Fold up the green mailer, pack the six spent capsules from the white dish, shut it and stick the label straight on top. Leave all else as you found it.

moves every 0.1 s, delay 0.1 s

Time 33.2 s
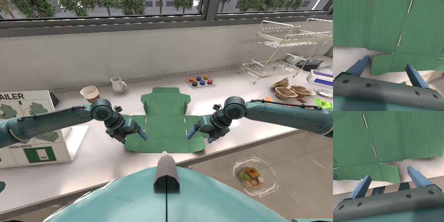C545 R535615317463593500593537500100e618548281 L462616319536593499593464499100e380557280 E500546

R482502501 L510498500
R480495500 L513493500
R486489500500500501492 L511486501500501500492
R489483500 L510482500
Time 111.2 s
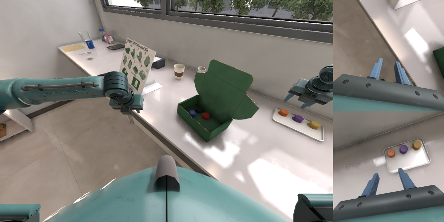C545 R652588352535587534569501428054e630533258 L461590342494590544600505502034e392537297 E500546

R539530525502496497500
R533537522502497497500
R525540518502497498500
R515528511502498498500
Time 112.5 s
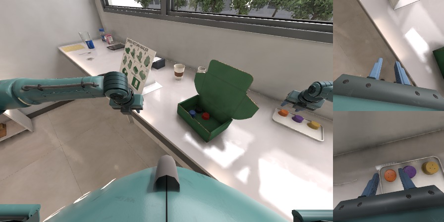C545 R672609365536585539574500433054e622542277 L461590342494590544600505502034e392537297 E500546

hold
hold
R499511499
R498522497
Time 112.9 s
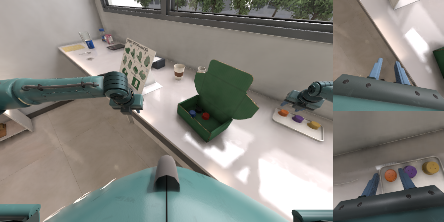C545 R672609365536585539574500433054e622542277 L461590342494590544600505502034e392537297 E500546

R498525498
R499520500
R500511500
hold
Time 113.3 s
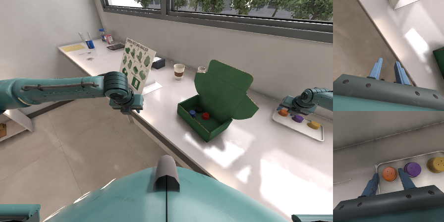C545 R671618364536585539574500433054e620546278 L461590342494590544600505502034e392537297 E500546

R501501500
R500501500500500500474
Re500498502
hold
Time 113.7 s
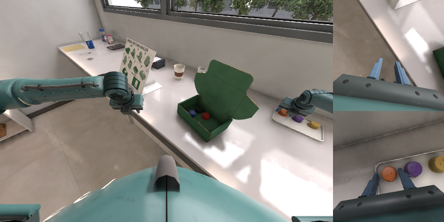C545 R671619364536585540574500433049e620547279 L461590342494590544600505502034e392537297 E500546

R502501499499500500500
hold
hold
R499497500
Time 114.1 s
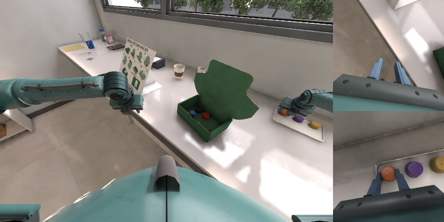C545 R671619364535585539574500433036e620546279 L461590342494590544600505502034e392537297 E500546

R498479499
R495459496
R484453489500501501500
R472459482
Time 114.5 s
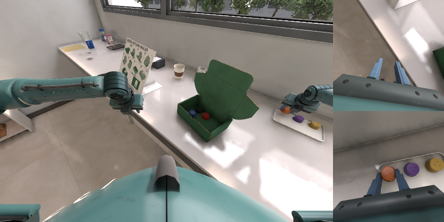C545 R670610364536585539574500433036e623541275 L461590342494590544600505502034e392537297 E500546

R464466478499502502500e515483465
R461471476498504502500e511489470
R459473475497505502500e508493474
R459475474497504503500e506497477
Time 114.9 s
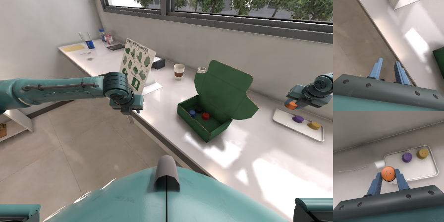C545 R657594355536586537572501430036e629534260 L461590342494590544600505502034e392537297 E500546

R458474474498504503500
R458474474498504503500
R458474475498504502500
R459475475497505503500
